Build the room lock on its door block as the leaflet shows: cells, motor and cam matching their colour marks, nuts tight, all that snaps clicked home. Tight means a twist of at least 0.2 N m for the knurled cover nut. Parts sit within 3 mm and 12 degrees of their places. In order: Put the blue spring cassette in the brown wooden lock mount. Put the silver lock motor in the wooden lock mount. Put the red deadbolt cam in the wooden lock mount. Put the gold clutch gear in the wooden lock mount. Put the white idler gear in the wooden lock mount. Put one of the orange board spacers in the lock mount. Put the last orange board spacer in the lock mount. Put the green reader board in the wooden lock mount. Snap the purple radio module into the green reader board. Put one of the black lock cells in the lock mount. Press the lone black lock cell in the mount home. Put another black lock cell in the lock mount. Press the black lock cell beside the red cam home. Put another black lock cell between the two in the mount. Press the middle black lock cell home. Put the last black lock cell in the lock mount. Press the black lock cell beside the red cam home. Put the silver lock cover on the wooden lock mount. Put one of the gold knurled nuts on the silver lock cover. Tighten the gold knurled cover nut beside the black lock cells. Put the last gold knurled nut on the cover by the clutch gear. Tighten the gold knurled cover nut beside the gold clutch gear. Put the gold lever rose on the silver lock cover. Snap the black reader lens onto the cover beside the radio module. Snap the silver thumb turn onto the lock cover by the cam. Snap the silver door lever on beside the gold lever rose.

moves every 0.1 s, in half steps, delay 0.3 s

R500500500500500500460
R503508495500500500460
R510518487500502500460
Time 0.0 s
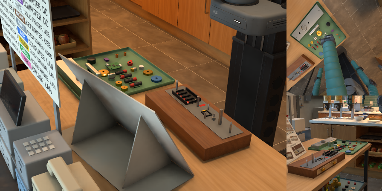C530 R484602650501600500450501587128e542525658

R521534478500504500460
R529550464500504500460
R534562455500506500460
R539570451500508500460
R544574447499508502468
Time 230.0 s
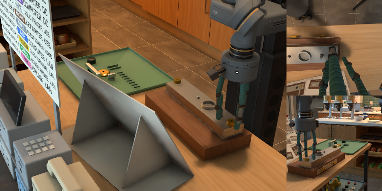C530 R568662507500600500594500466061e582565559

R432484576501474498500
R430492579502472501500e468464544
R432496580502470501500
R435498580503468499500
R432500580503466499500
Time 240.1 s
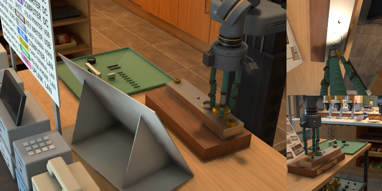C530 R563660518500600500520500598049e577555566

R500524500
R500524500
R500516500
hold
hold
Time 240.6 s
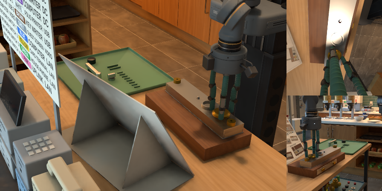C530 R563663518500600500520500598049e577556565

R500502500500500500510
R500502500500500500506
hold
hold
R500496500
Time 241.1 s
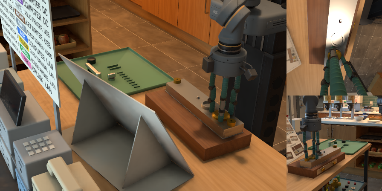C530 R563664518500600500520500598051e576557565

R500482500
R498468503
R486458519
R468454537
R447464559
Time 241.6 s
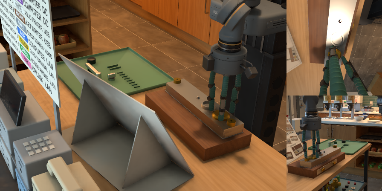C530 R563662518500600499520501598055e577556565

R434478577
R430488584503500499500
R429494585
R430498584
R430500584
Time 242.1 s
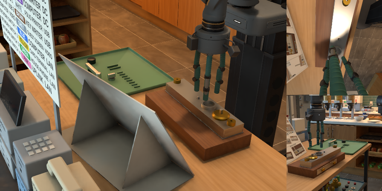C530 R550653532500600499520501598055e571546575

R430502584
R429500585
R432500585
R429500585
R429500585
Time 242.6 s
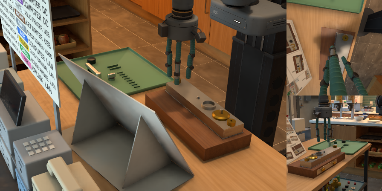C530 R530652555500600499520501598055e559539589

R430500584
R429500585
R431500586502502501500
R432500585
R429500585
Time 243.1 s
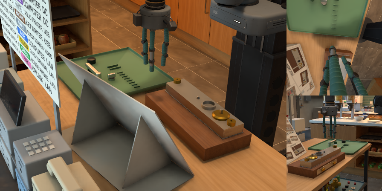C530 R511652579500600499520501598055e546537602

R430500584
R429500585
R429500585
R429500585
R430500584
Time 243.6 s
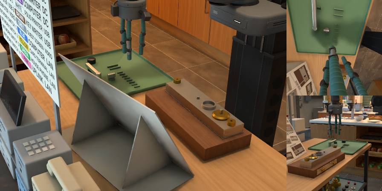C530 R491652602500600500521500598055e532537617

R430500584
R429502585
R429504585
R431512582502502501500
R435526580
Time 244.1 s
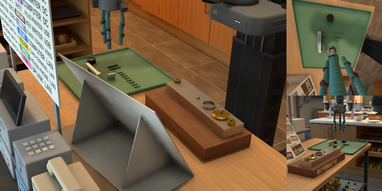C530 R471652625500600499521500598055e519542632

R439548573
R448568562
R464576539
R481572519
R491556506
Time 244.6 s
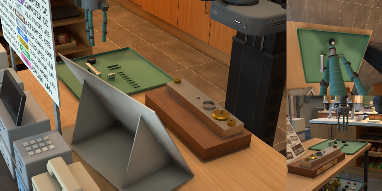C530 R453660647501600500522500598055e504553646

R496536502
R500518500
hold
R501500498
hold
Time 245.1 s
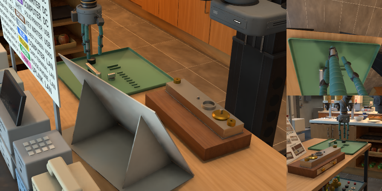C530 R449676652500600500522500598055e496566651

hold
R498508496
R497516493
R499520494
R500518500
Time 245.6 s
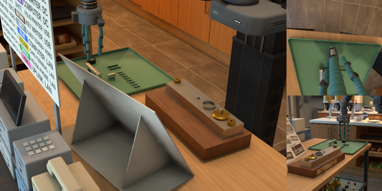C530 R449676651500600500522500598055e496566651

R500510500
hold
hold
hold
hold
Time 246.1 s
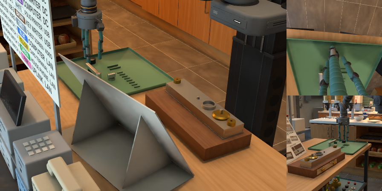C530 R449680650500600500522500598055e495569650

R500500500500500500469
hold
hold
hold
hold
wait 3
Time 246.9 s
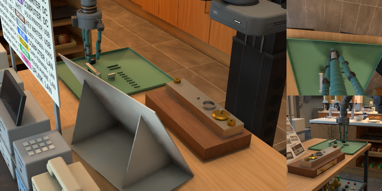C530 R449680650500600500522500598035e495569650

hold
hold
R500492500
R500474500
R503450499
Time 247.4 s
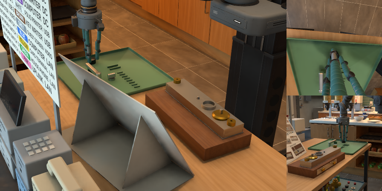C530 R449680650500600500522500598033e495569650

R504426498
R512412488
R524408472
R540416454
R554436439
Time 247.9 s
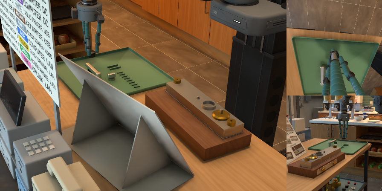C530 R449670650499600500522500598033e498562650

R564458427e554456446
R571478419e554464442
R575490417e552470443
R575498417
R571500419
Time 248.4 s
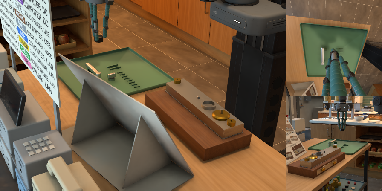C530 R461650637499600500522500598033e512545641

R572500417499498497500
R575500417
R575500417
R572500417
R571500419
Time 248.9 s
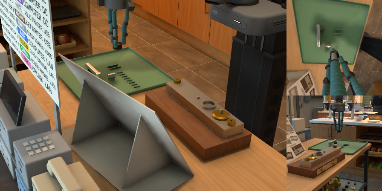C530 R481649615500600500521500598033e526538626

R572500417
R575500417
R573500416
R572500417
R573500416
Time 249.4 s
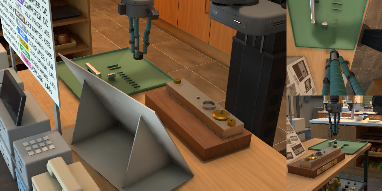C530 R501649592500600501521499598033e540535612

R572500417
R574500418
R574500418
R574500418
R571500419497500501500
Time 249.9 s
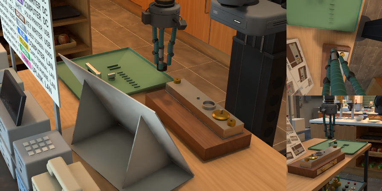C530 R522649569500600501521499598033e553535599

R572504417
R571508419
R565516425
R556524436
R540530454
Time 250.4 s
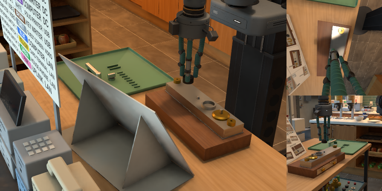C530 R542649547500600501521499598033e566538586

R520530475
R506522490
R501510498
hold
hold
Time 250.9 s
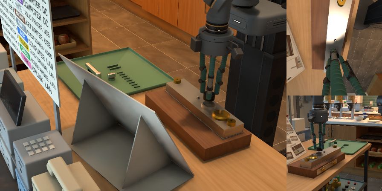C530 R555656532500600501521499598033e573545575

hold
hold
R498508499
R499516497
R499518497
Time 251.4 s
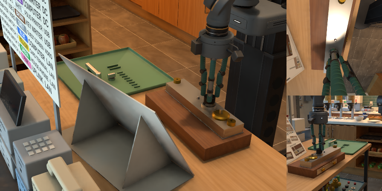C530 R555657532500600500521500598033e573546574

R500518500
R498522499
R498526499
R500526500
R500524500
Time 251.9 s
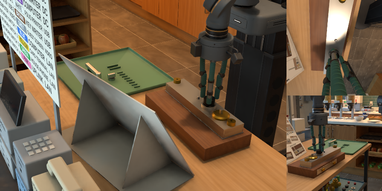C530 R555659532500600500521500598033e572547573

hold
hold
R501510503
R501514503
R501520503
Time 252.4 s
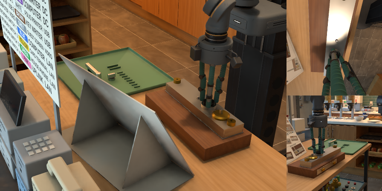C530 R555662531500600500521500598034e572548573

R501524503
hold
R501526503
hold
hold
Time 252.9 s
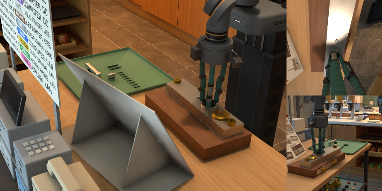C530 R555662532499600499521501598033e572548572

R501518503
R501510503
R501504503
R501498503
R501494503
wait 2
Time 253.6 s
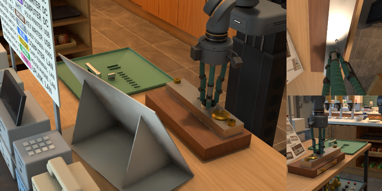C530 R555662532499600499521501598033e572548573

R501492503501500498510
R501492503501500498507
hold
hold
R497496501
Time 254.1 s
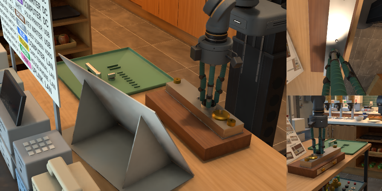C530 R555661532500600499521501598036e572548573

R494480506
R480468521500498500500
R460466541
R443472559501498498500
R431482570503496499500
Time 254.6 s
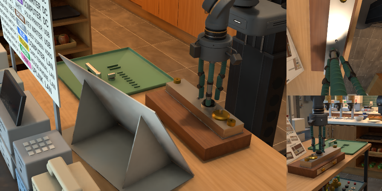C530 R555659532500600500521500598041e572546574

R426492574502494501500
R425498576500494500500
R425500576501496498500
R424500578502494501500
R424500578502494501500
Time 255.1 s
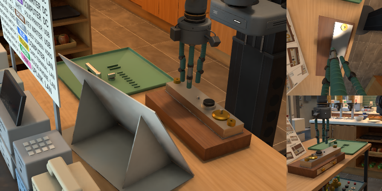C530 R539652548500600500517500599041e563539586

R426500574502494501500
R424500578502494501500
R425500576503494499500
R425500576501494498500
R424500578500494500500e455506543
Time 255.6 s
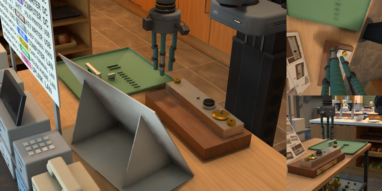C530 R518652569500600500512501599041e549537598

R427500577502494501500
R428502575502494501500
R426510574
R426518574500496500500
R432536569501494503500
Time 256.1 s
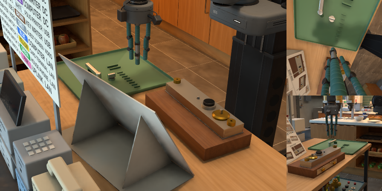C530 R497652590501600500505500600041e535538610

R440556559501496503500
R457570544
R473572525
R485562512
R496544502
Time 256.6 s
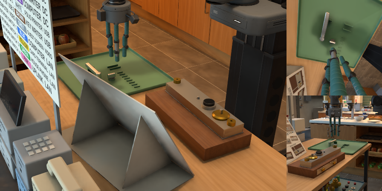C530 R478660609501600500501500600041e519546622

R500524500
R500510500
hold
hold
R501500498
